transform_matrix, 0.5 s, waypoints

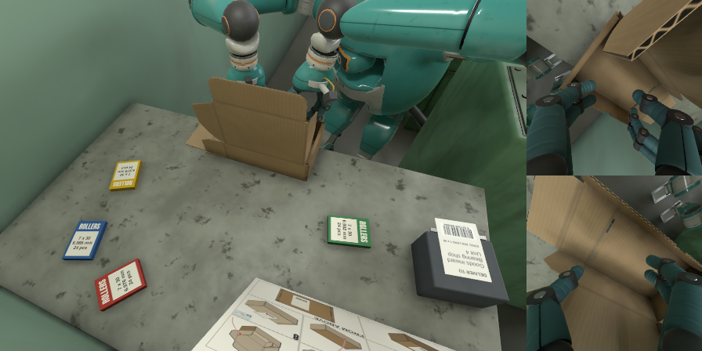R 507 -104 906, 4 1 -100, -85 53 -3, 88, tips 0 -53 146, 12 52 147, -12 52 147. L 452 20 933, 17 -15 -97, 86 -47 22, 52, tips 0 35 145, 12 -34 147, -12 -34 147. Base. Camera 853 309 1378, -39 -43 -81, -69 73 -5
right matrix: -0.531 -0.846 0.042 0.507 -0.847 0.532 0.008 -0.104 -0.029 -0.031 -0.999 0.906; gripper: 0.088; thumb: 0.000 -0.053 0.146; index: 0.012 0.052 0.147; middle: -0.012 0.052 0.147
left matrix: 0.489 0.855 0.173 0.452 0.871 -0.468 -0.148 0.020 -0.046 0.223 -0.974 0.933; gripper: 0.052; thumb: 0.000 0.035 0.145; index: 0.012 -0.034 0.147; middle: -0.012 -0.034 0.147
base: 0.000 0.000 0.000

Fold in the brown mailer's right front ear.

right matrix: 0.084 -0.993 0.084 0.470 -0.995 -0.080 0.056 -0.166 -0.049 -0.088 -0.995 0.906; gripper: 0.096; thumb: 0.000 -0.057 0.146; index: 0.012 0.056 0.147; middle: -0.012 0.056 0.147
left matrix: 0.427 0.903 0.047 0.465 0.904 -0.425 -0.041 -0.008 -0.017 0.060 -0.998 0.913; gripper: 0.060; thumb: 0.000 0.040 0.145; index: 0.012 -0.039 0.147; middle: -0.012 -0.039 0.147
